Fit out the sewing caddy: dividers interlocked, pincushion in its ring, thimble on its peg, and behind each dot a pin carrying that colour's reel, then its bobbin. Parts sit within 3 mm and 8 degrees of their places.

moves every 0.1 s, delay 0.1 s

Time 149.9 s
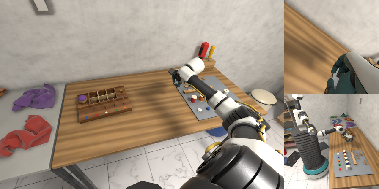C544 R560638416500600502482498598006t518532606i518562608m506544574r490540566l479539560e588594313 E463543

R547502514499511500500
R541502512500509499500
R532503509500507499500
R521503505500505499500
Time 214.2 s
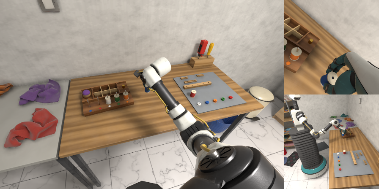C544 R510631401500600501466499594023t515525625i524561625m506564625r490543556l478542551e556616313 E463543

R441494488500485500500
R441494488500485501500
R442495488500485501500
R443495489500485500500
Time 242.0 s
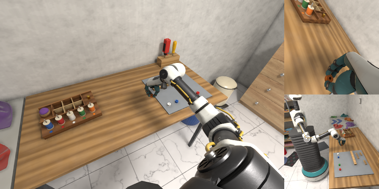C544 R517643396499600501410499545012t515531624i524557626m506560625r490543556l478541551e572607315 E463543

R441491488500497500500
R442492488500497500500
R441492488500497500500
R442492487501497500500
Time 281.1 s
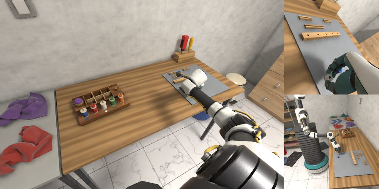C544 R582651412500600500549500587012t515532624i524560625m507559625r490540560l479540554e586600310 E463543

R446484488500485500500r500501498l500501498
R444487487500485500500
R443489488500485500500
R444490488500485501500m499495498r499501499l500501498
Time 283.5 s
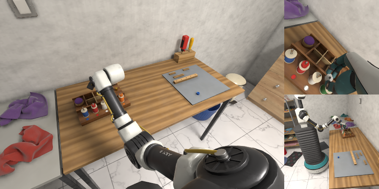C544 R455634385499600500433499575012t515532624i524560625m506559625r490542556l478542550e505618303 E463543

hold
hold
hold
R498500496
R495502494
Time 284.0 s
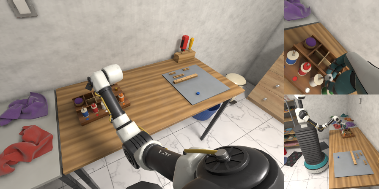C544 R453634384499600500433499574012t515532624i524560625m506559625r490542556l478542550e504618302 E463543

R494503492
R495503492
R498502495
R499502499
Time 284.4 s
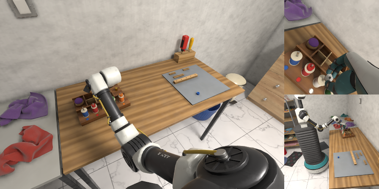C544 R452636382499600500433499574012t515532624i524560625m506559625r490542556l478542550e503618300 E463543

R500502501
R500502501t500511497m500496498r500501500
R500501499
R500501498
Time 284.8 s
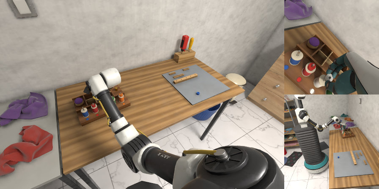C544 R451637382499600500433499574012t515532624i524560625m506559625r490543556l478542550e503619300 E463543

hold
hold
hold
R500502499
R499506499
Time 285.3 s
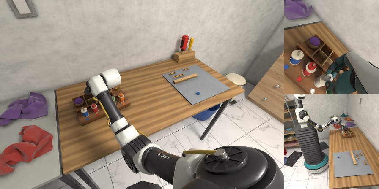C544 R451638382499600500433499574012t514532624i524560625m506559625r490543556l478542550e503619300 E463543

R499509499
R499508499
R500506499
R500504499
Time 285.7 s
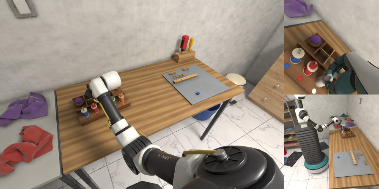C544 R451642382499600500433499574012t514532624i524560625m506559625r490543556l478542550e504620299 E463543

hold
hold
Rt502508498i499495499m500497499
R500498499t501503500i500498500m500499500
R500497499t500499500i500501500m500501500
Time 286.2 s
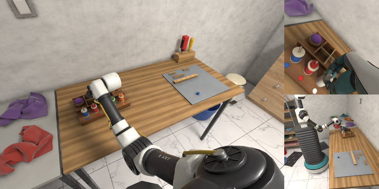C544 R451643383498600500433499574012t514532624i524560625m506559625r490543556l478542550e504620299 E463543

R500495498t500497500i500503500m500503500
R500487498t500495500i500505500m500505500
R502478499t501487500i500514500m500515500r500498503l500498503
R512471502501503500500t501490500i500511500m500512500r500499503l501497504
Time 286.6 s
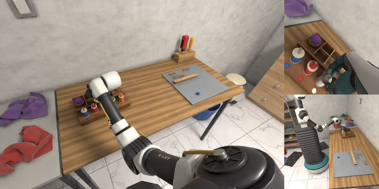C544 R451640382498600500433499574022t514527624i524565626m506564625r490543556l478542551e504620299 E463543

R527472505500506500500t501494500r500498507l500499504
R541481509500508500500r500500504l500499503
R550492511500509500500r500500502
R553500512500510499500m501500500r500500502l500500502
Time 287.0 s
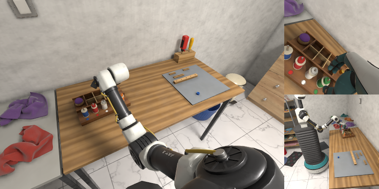C544 R464631385498600501439498580040t515519625i524574626m506574625r490541562l478540556e509620303 E463543

R554503512500511499500l501500502
R553505512500511500500t500501500r500500502
R552506511500511500500r500500502l500500502
R552506512500510500500l500500502
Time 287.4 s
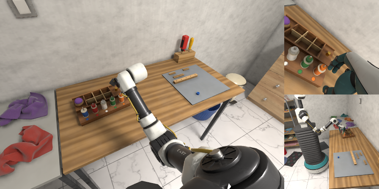C544 R486634391499600501452499588040t515519625i524574626m507574625r490541565l479539558e527623307 E463543

R552506512500510500500r500499501
R553507512500511500500
R553507511500511500500
R553507511500511500500
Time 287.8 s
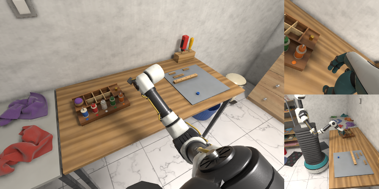C544 R507637396499600501466499594039t515520625i524574626m507574625r490540566l478539559e549621309 E463543

R552507512500510499500
R553507512500511499500
R552507512500511500500
R553507512500511500500
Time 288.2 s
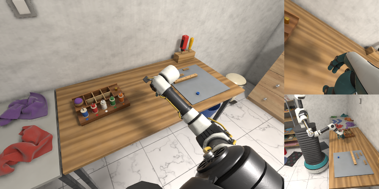C544 R529641402500600501481499598039t515520625i524574625m507574625r490540566l478539559e570614309 E463543

R553506512500510500500
R553506512500510500500
R553507512500511500500
R553507512501511499500
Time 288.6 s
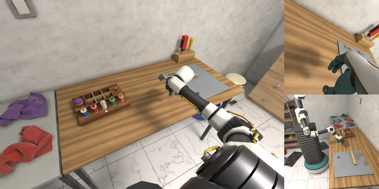C544 R551644407499600500495500600039t515520625i524574625m507574625r490540566l478539559e585602309 E463543

R553507512501511499500
R552507511500511499500
R553508511500511500500
R552507512500511500500
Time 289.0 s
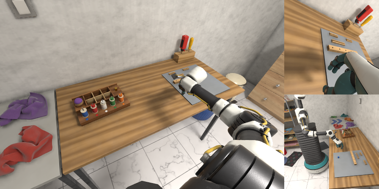C544 R573648413500600500511500599039t515520625i524574625m507574625r490540566l478539559e591595309 E463543

R552507512500510499500
R548507511500510499500
R542507509500509499500
R531506506500506499500
